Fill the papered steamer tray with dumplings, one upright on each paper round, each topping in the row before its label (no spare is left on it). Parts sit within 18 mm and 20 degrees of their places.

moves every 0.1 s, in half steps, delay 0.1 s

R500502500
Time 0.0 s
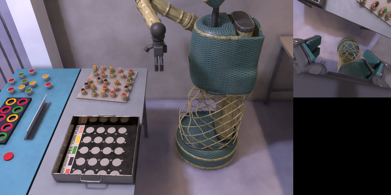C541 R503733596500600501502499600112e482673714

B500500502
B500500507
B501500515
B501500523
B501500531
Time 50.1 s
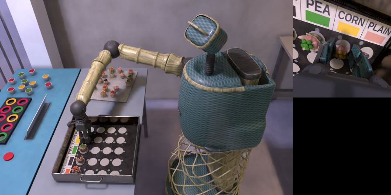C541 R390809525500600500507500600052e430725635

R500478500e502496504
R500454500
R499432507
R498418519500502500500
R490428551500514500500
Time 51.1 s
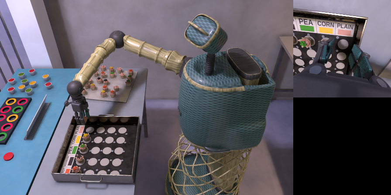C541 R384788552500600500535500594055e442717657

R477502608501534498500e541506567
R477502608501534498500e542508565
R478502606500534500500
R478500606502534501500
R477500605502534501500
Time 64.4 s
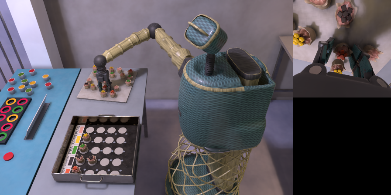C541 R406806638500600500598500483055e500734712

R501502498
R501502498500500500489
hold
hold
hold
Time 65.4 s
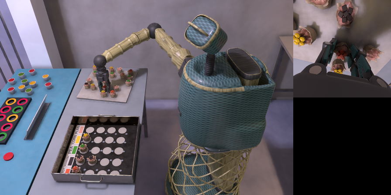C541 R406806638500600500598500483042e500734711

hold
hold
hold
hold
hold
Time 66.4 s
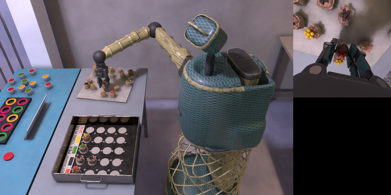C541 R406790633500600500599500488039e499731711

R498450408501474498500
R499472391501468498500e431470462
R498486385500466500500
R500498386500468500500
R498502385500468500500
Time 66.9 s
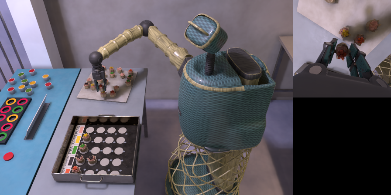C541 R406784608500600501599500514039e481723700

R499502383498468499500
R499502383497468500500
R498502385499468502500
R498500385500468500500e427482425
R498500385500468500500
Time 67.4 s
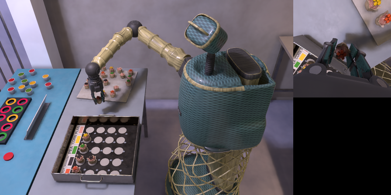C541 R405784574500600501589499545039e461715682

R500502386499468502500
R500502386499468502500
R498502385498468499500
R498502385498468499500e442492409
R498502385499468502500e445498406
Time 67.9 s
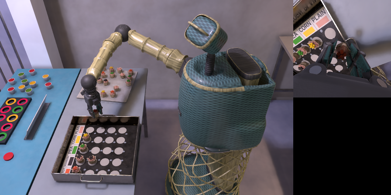C541 R404784546501600501574499567039e444711658

R500502386499466502500e450496406
R498500385499468502500e454496401
R499500383499468502500e458500399
R500502386500468500500
R498502388500468500500
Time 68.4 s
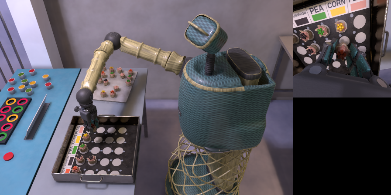C541 R404784515500600501550499586039e432710630

R498502385499468502500
R500502386499468502500
R500502386499468502500
R497502387499468502500
R498506388499468502500
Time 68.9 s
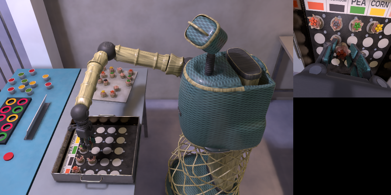C541 R403784485500600501522499597039e426711601

R498528395499474502500e491530403
R499552409499480502500
R497578441499488502500
R497588472
R498578493
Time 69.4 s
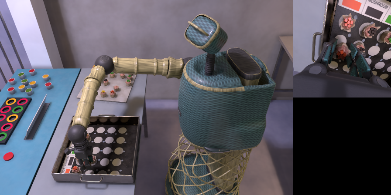C541 R403799464500600501506499600039e424722581

R498560499
R499540502
R499524502
hold
R502504501
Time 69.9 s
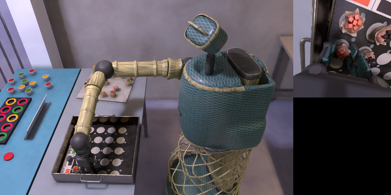C541 R403808464500600500507500600039e424726580

hold
hold
R500504500500500500509
hold
hold
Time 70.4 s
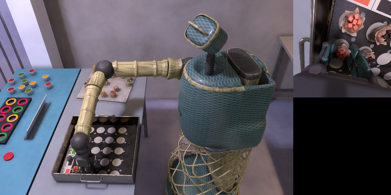C541 R403809464500600500507500600048e424727580

hold
R500496500
R500478500
R502454501
R501430508
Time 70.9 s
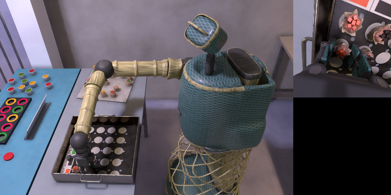C541 R403804465500600500507500600048e424724581

R501418521
R501430552
R502452584501502498506
R501476604501504498500
R498494610498506499500e507494609
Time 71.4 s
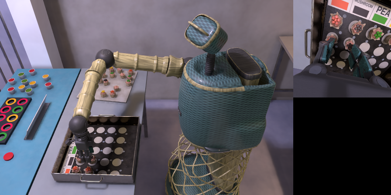C541 R403788481499600500508500600054e425714598

R500502611500508500500e510502611
R502502612501508498500
R502502612501510498500
R500504611501512498500
R500504611501512498500
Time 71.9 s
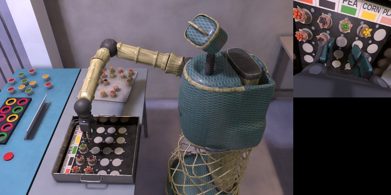C541 R403787513499600499518501598054e430714627

R502504612501512498500
R503502611501514498500e537506600
R501500609501514498500e541508598
R501502609501514498500e545508593
R500502611503516500500e550508594
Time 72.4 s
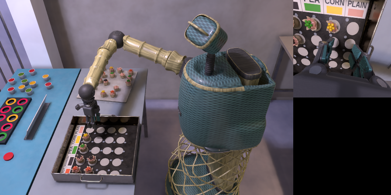C541 R404787543500600500530500595054e440715654

R501504609502516501500
R501502609500514500500
R501502609501514498500
R501500609501514498500
R501502609501514498500
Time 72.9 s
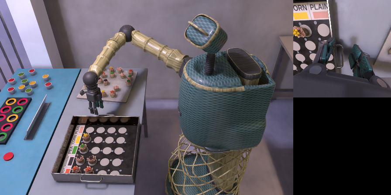C541 R404788570500600499541501591054e456718677

R501502609501512498500e567524576
R500500608502510501500
R500502608502510501500
R501502607503508500500
R503504608501508498500
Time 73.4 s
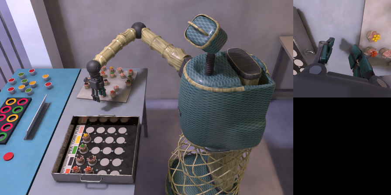C541 R405788599500600500550500587054e475724696

R501510609
R501516604502504501500
R501524578
R501530550
R501522521
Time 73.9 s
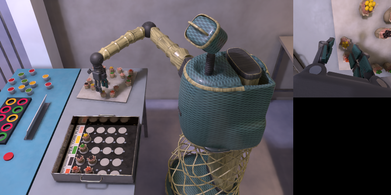C541 R405792623500600500553500585054e491730707

hold
hold
R500500500
R498506499
R500530497
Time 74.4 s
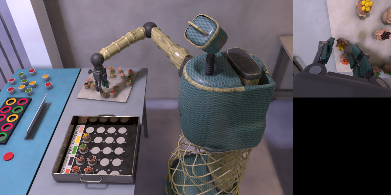C541 R405794624500600500553500585054e491730707

R501554496e494514498
R501556498e496518499
R500546500
R501528498
R501516498
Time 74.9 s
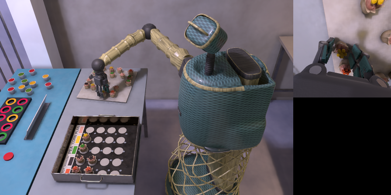C541 R405805623500600500553500585054e490733707

hold
hold
R501502498500500500486
hold
hold
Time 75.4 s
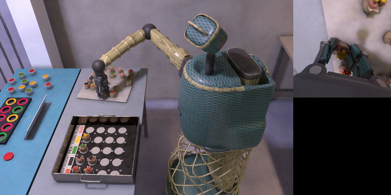C541 R405806623500600500553500585040e490733707

hold
R498500499500500500497
hold
hold
R501502498500500500497
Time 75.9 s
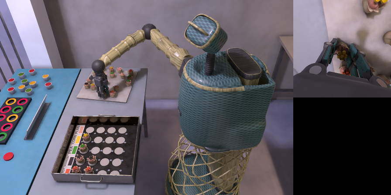C541 R405806623500600500553500585037e490733707

hold
hold
hold
R501478498
R501452498
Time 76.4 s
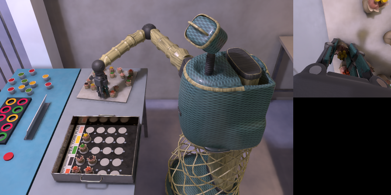C541 R405805623500600500553500585035e490733707

R503426487
R501416470
R501428439501496498500
R502450409501492498500
R503472392500488500500e433474453
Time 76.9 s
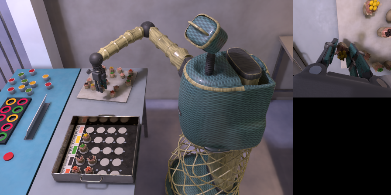C541 R405785608500600500550500587035e483725702

R504486387500484500500
R504498387498480499500
R501500385500478500500
R502502383500476500500
R504502384500476500500e428484426
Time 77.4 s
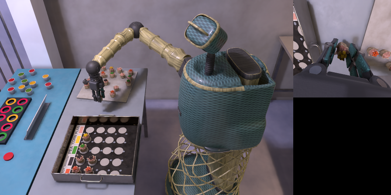C541 R406784581500600501534499594035e464718685

R504502387497476500500e434488426
R504502387497476500500e437486423
R502500386499478502500e437484415
R504502384500480500500e438490411
R504506387500484500500
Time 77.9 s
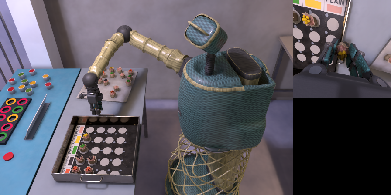C541 R406784550500600501513499599035e446715663

R503512389498488499500
R503528394497492500500
R503550404
R502574434
R499584466e478540467
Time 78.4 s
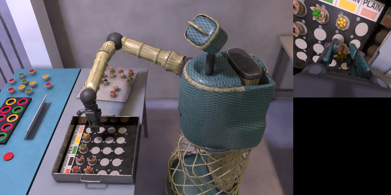C541 R407794525500600501507499600035e434716640

R500576490e487540484
R500560500e494530498
R500538500e497520500
R502524501
R502512501
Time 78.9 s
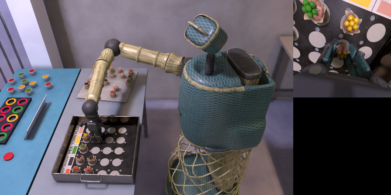C541 R407808523500600500507500600035e432724638

hold
hold
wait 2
R499504502
hold
hold
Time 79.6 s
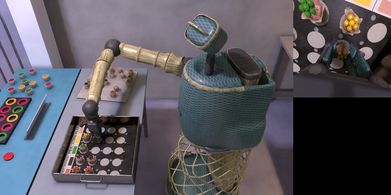C541 R407808524500600500507500600035e432724638

hold
R501504498500500500517
hold
R500502500
hold
R500490500
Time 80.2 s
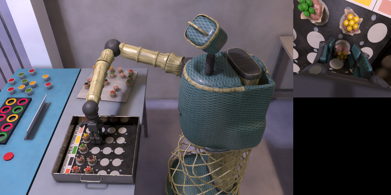C541 R407809524500600500507500600053e432724638

R501474498
R501456498
R502440501
R503432515500504500500
R507434536500510500500
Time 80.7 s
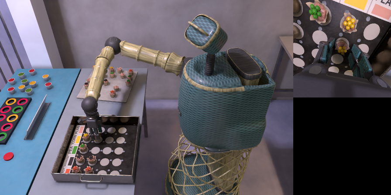C541 R407796525500600500508500600053e434717640

R509450559501520498500
R510470573501530498500e534490566
R511488578500536500500e537500572
R513498583500536500500e542500575
R511500584501536498500e545500575
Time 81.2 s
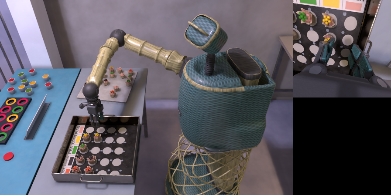C541 R409788541500600499531501595053e443714658

R513500583501536498500e546506571
R513502583501536498500
R511504584501536498500
R513502583500536500500
R513500583500538500500
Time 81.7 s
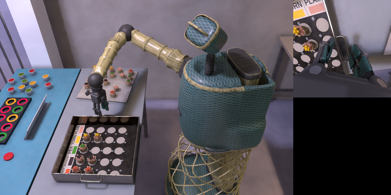C541 R413788566500600499564501577053e457716678

R514502584501538498500
R513502583501536498500e557520560
R513502583501536498500
R513502583500536500500
R513500583502536501500
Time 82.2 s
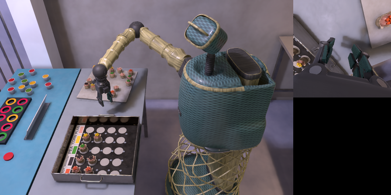C541 R416788587500600499584500554053e474721695

R513502583503536500500
R511502581501536498500
R511504581501536498500
R513508583500536500500
R513516583500536500500
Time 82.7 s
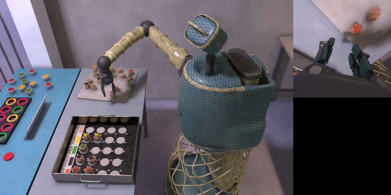C541 R420788611500600499598500519053e492728707

R510522570501530498500
R506528546503520500500
R504524524
hold
R502502501500500500500
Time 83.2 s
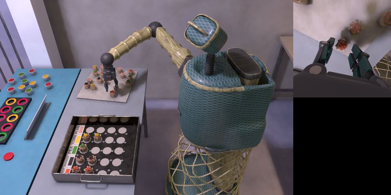C541 R422793623500600500600500504053e502732712

hold
hold
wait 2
R501500496
hold
hold
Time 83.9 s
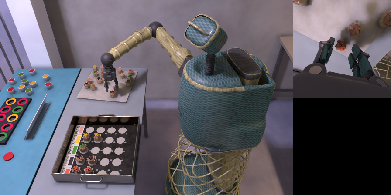C541 R422793623500600500600500504053e502732712

hold
R500530500
R500558500
R500560497
R500544497
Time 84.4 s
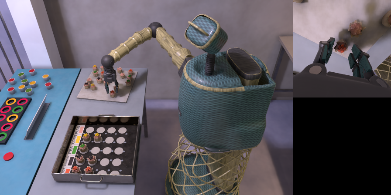C541 R422801623500600500600500504053e501734712

R501528498
R500516500
hold
hold
R501500498500500500491
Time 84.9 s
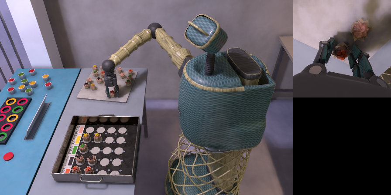C541 R422806623500600500600500504053e501734712

hold
hold
hold
R501502498500500500497
hold
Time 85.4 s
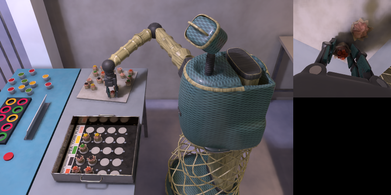C541 R422806623500600500600500504042e501734712

R501502498500500500496
hold
hold
hold
R500480500
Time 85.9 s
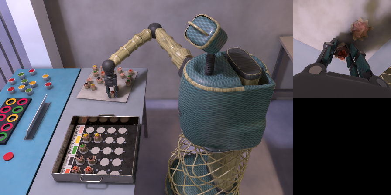C541 R422806622500600500600500504038e501734712

R500454497
R500428487e495488496
R501416470500496500500e482484490
R501428439500488500500
R499450409501482498500
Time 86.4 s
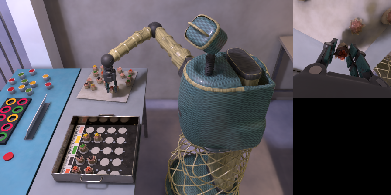C541 R422790618500600499600500506038e497730710

R499472391501478498500
R498486388500476500500
R501496388500472500500
R500500386500470500500e412470431
R499502383500468500500e414474428
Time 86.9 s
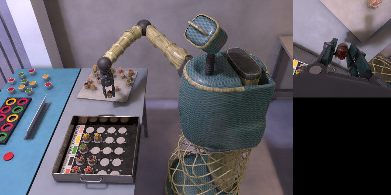C541 R421784587500600501595500531038e474719694

R501504385499466502500e420476424
R500502386497464500500e423476420
R500502386498464499500e424478413
R498502385500462500500e427480409
R498502385499462502500e432484406
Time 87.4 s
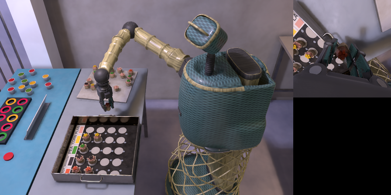C541 R421784559501600501582499557038e452713671

R500502386499462502500e438486405
R501502388498462499500e441490401
R500502386498462499500e446494399
R500502386499464502500e451494398
R500502386499464502500e456496395
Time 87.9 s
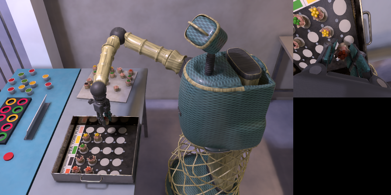C541 R421784529501600501557499582038e437710643

R498502388499464502500e461502393
R498502388499466502500
R498502388499468502500
R500502386499470502500
R498502385497472500500
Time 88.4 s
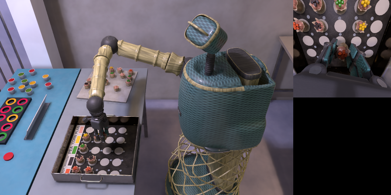C541 R420784495500600501526499597038e428710614

R498502388497476500500
R499508391499478502500
R499528396499482502500
R498552408499488502500e492542411
R497576441e492550440
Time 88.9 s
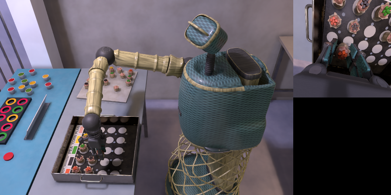C541 R420790467500600501507499600038e425715586

R497588472
R498578493
R499560502
R497538503
R499524502500500500500
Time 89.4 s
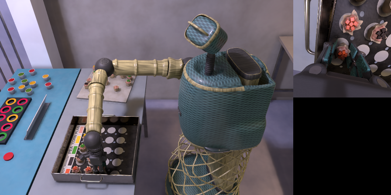C541 R420807463500600500507500600038e424724581

hold
R500504500
hold
hold
R500504500500500500510
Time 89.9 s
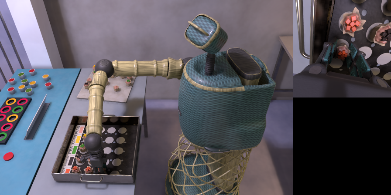C541 R420808463500600500507500600039e424725581

hold
hold
hold
R500488500
R500466500
